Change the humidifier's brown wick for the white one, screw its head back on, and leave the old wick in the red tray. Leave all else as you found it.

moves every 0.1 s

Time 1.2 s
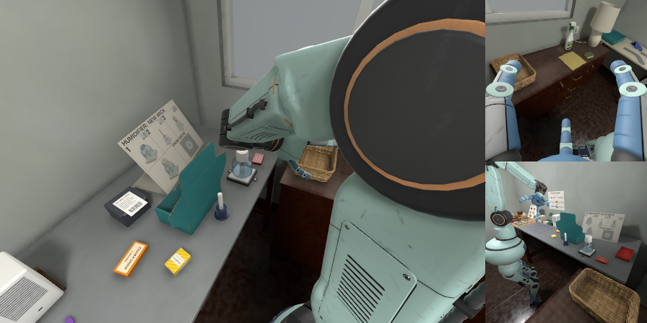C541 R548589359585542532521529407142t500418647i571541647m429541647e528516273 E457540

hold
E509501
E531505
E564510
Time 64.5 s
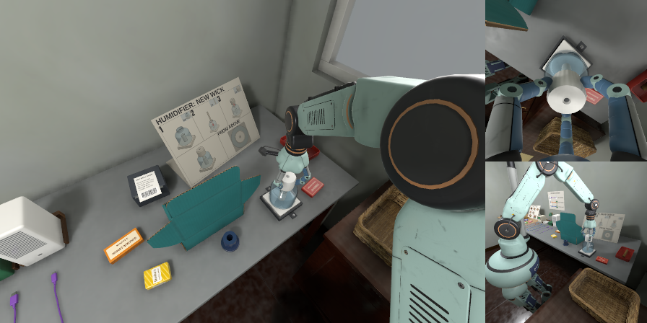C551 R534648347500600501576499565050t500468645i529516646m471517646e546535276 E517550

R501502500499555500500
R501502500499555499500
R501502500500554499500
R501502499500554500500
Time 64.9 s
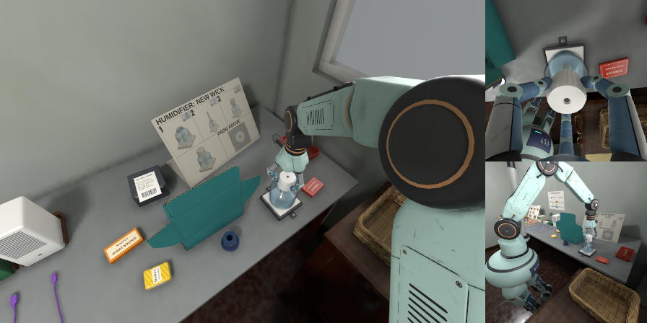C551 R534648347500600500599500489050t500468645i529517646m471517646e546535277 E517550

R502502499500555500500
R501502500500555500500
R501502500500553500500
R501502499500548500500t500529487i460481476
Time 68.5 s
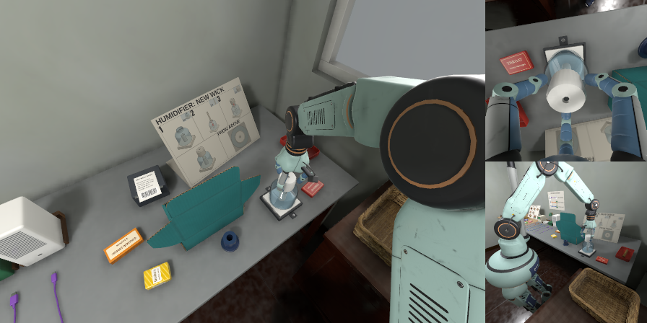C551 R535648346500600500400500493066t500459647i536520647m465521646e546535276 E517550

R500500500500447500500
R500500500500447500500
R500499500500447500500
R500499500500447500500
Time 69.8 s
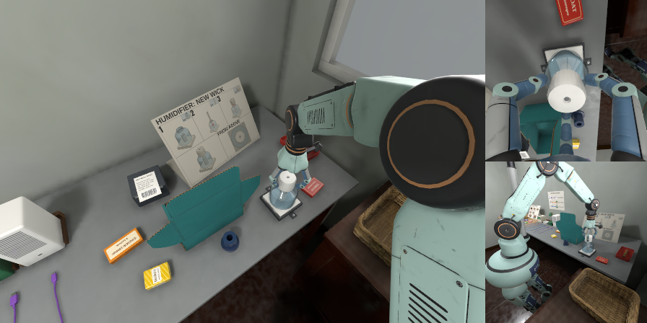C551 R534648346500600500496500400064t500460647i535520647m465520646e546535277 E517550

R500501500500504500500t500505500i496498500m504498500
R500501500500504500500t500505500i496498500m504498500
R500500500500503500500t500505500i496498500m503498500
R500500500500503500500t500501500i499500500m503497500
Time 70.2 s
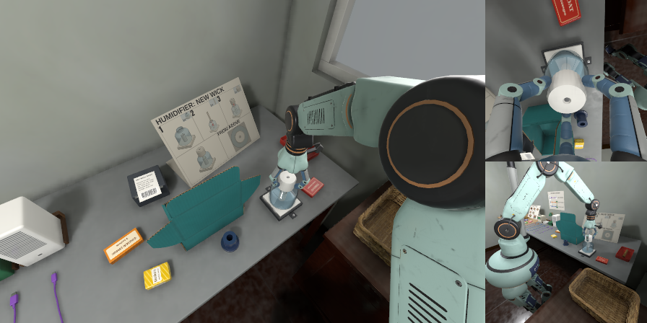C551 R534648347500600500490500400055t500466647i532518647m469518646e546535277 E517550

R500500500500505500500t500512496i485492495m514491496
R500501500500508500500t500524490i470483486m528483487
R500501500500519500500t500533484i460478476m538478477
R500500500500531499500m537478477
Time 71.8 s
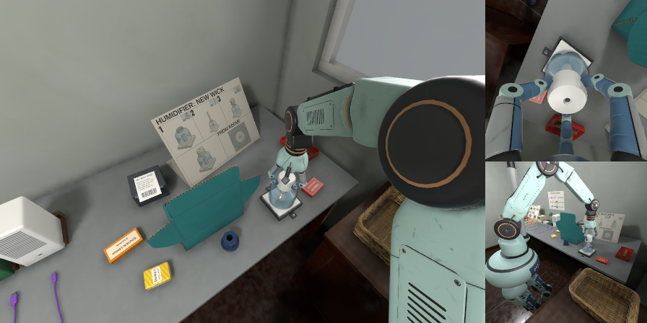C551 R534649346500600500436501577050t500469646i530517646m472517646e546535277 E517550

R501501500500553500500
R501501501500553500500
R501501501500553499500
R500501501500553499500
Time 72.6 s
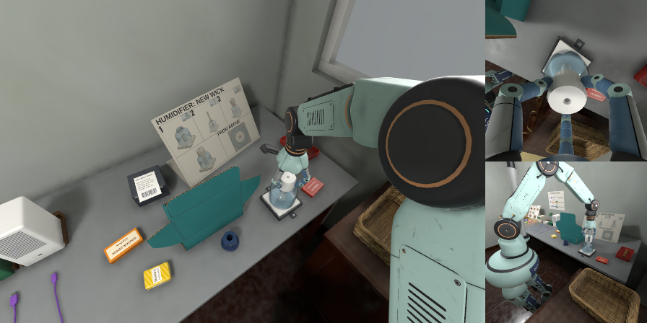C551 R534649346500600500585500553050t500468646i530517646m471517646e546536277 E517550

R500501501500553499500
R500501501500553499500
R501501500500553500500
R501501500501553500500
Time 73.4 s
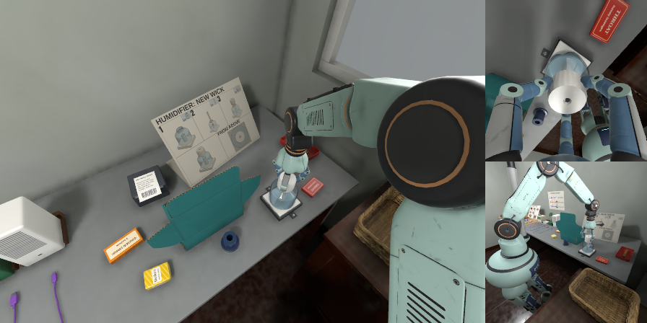C551 R534649346500600500555499416050t500468646i530517646m471517646e546536277 E517550

R501500500500522500500i461480477m538479477
hold
hold
hold
Rt500516495i478489492m521488492
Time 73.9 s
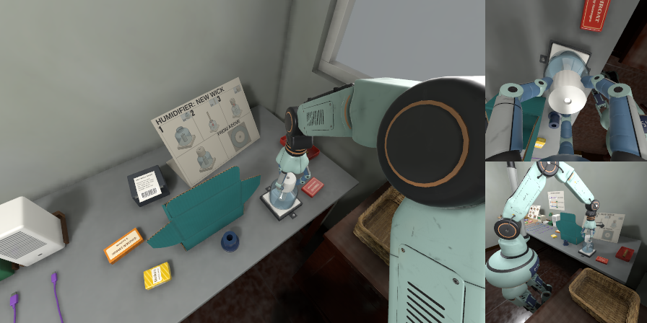C551 R534649347500600499538499407050t500469646i530517646m471517646e546536277 E517550

R500500500500498500500t500499500i500499500m501500500
R500500500500495500500t500498500i502501500m499501500
R500500500501492500500t500496500i503502500m498502500
R500500500500483500500t500494500i505502500m496503500
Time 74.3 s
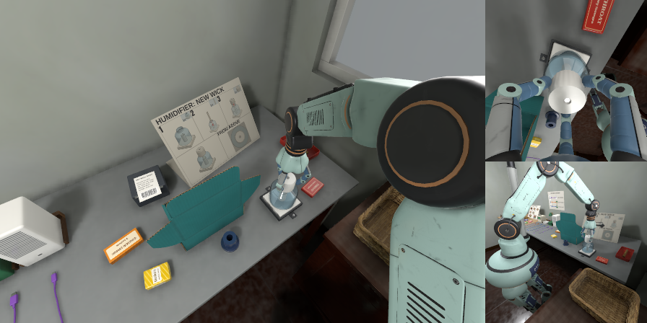C551 R534649347500600500543500409055t500466646i531519646m468518646e546536277 E517550

R500500500500473500500t500494500m496503500
R500500500500464500500
R500500500500458500500
R500500500500455500500
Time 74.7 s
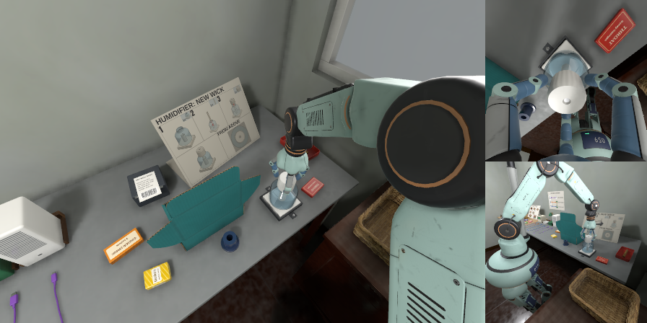C551 R534649346501600500582499443066t500460646i536520646m464521646e546536277 E517550

R500500500500454501500
R500499500500454501500
R500499500500454500500
R500500500500455500500
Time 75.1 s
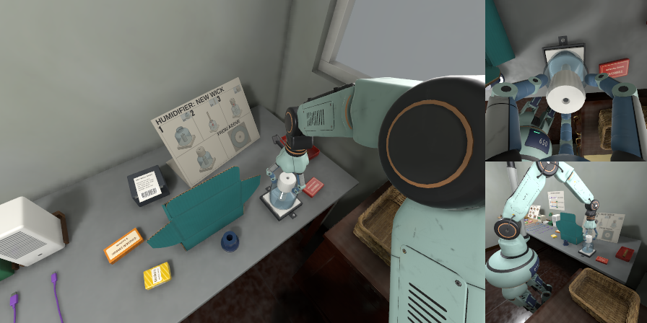C551 R534649346500600500600500510066t500459646i536520646m464521646e546535277 E517550

R500500500499456500500
R500500500499460500500
R500500500500468500500
R500500500500481501500
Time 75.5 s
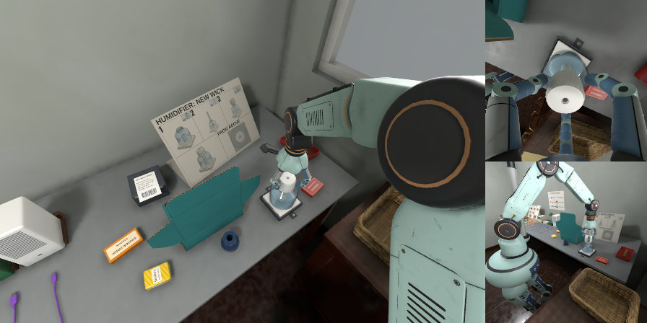C551 R534649346501600500578499563066t500459646i536520646m464521646e546535277 E517550

hold
hold
hold
R500500500500502500500t500504500i496498500m504497500
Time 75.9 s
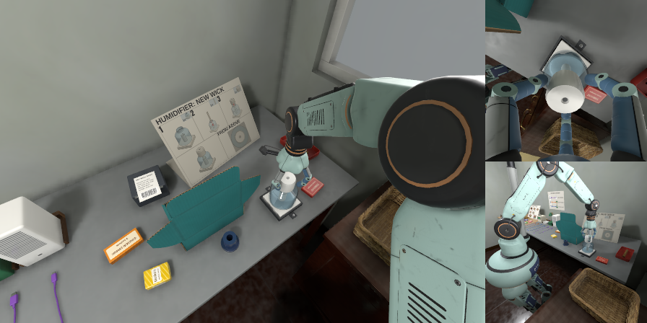C551 R534649346500600500574500568066t500459646i536520646m464521646e546535277 E517550

R500500500500503499500
R500500500500503499500t500504500i496498500m504497500
R500501500500504500500t500504500i496498500m504498500
R500501500500504500500i496498500m504498500
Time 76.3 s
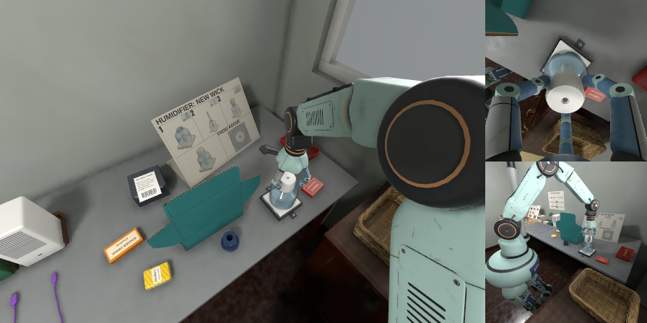C551 R534649346501600500577500564057t500464646i531518646m468518647e546536277 E517550

R500501500500504500500t500499500i496498500m499500500
R500501500500504500500i496498500m499500500
R500501500500507500500t500512497i486492495m515491495
R500500500500518500500t500525492i472484486m530482486
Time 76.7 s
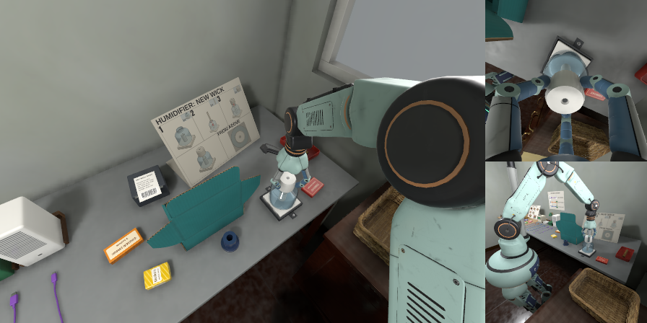C551 R534649346501600500582500558053t500465646i528516646m469518646e546536277 E517550

R500500500500530500500t500532486i462479476m539476476
R500500500500540500500
R500500500500547500500
R500500500501550499500
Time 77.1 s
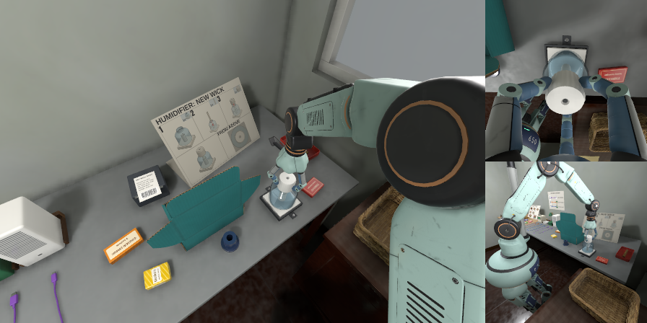C551 R534649347500600499600500505050t500467646i528515646m471519646e546536277 E517550

R500500500501549499500i463481477
R500500500500544500500
R500500501500536500500i460484477m533473477
R501500501500522499500i458487477m531471478
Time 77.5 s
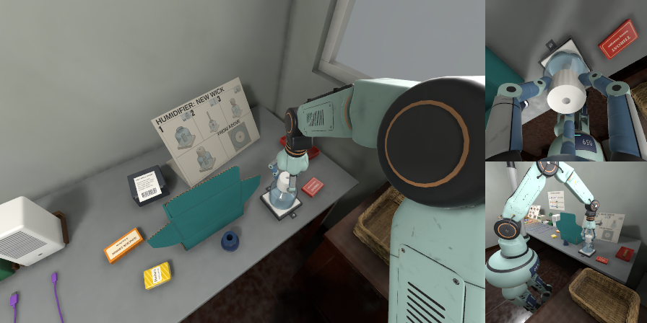C551 R534650346500600500583500445050t500467646i532511646m476522645e546536277 E517550

Rm529469479
R501500501500503500500i454491476m526466479
hold
Rt500523491i462490482m523473484
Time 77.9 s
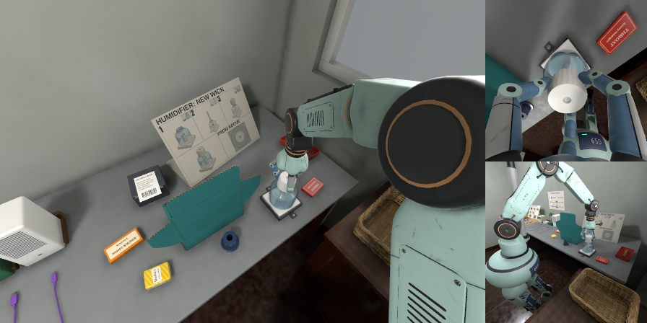C551 R534649346500600500580500440050t500467645i533510646m478523645e546536277 E517550

R501500502500502500500t500508498i487496497m508491497
R501500502500500500500t500499500i501500500m499501500
R501500502500498500500t500497500i502501500m497501500
R500498501500497500500t500495500i503502500m496502500
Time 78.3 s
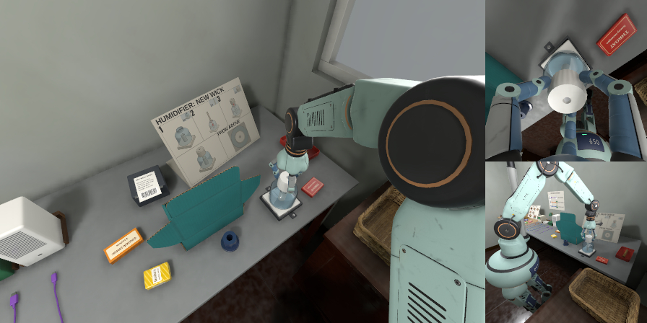C551 R534649346500600500582500443056t500464646i536511646m475526645e546536277 E517550

R500488501t500482500i513512500m482506500
R500477500500499500500t500482501i511514500m477508500
R500465498t500489501i507512500m482501501
R500457495502500500500m492497500
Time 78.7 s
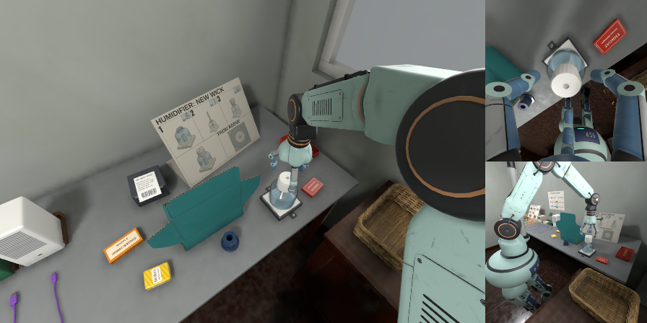C551 R534637346500600501583501444090t500447647i546524647m454530646e547532273 E517550

R501450486509500500500m499496500
R503449475515500501500
R504460465520500502500i500501500
R505473462523500503500
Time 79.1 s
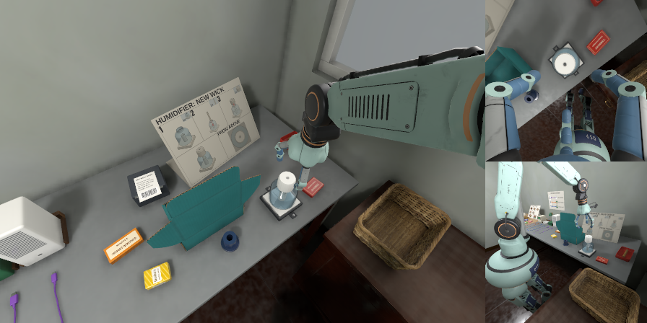C551 R536620337498598522583514445090t500447647i546526647m454527646e550518248 E517550

R504486469519500502500
R503495479513500501500m500499500
R501499491
R500500498501500500500
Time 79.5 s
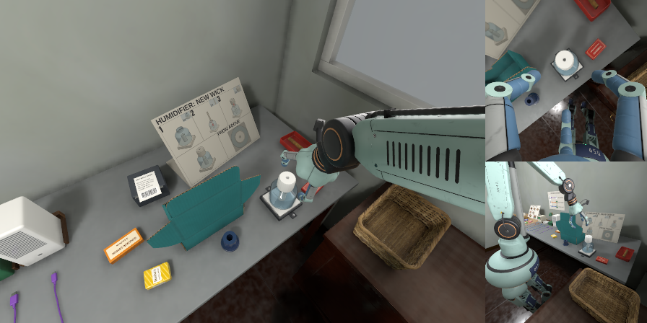C551 R537616328495591542582527450090t500447647i546526647m454527646e553513229 E517550

R500500500500500500500
R500500500
hold
hold
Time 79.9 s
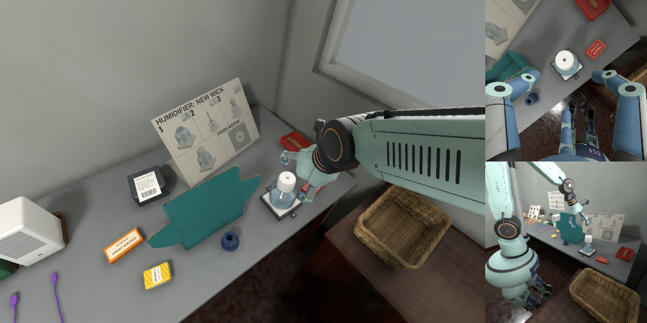C551 R537616328495591542582527450090t500447647i546526647m454527646e553513229 E517550

hold
hold
hold
hold
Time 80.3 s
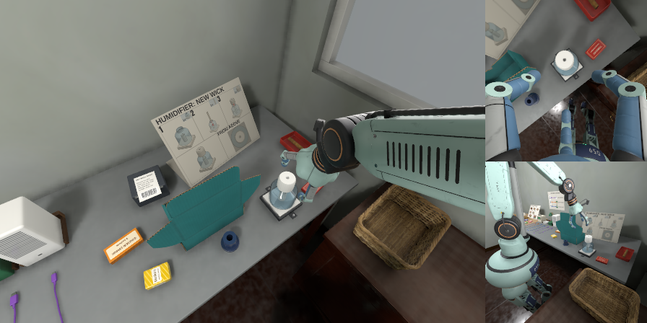C551 R537616328495591542582527450090t500447647i546526647m454527646e553513229 E517550

hold
hold
hold
hold
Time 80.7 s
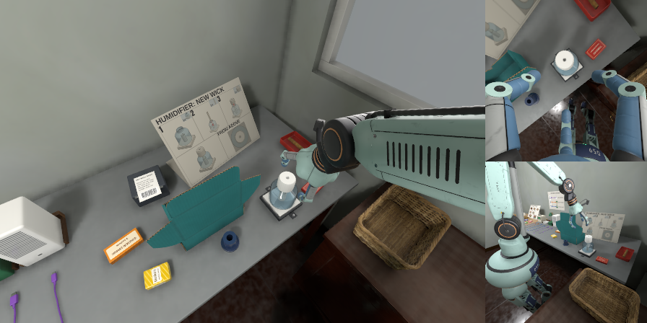C551 R537616328495591542582527450090t500447647i546526647m454527646e553513229 E517550

done
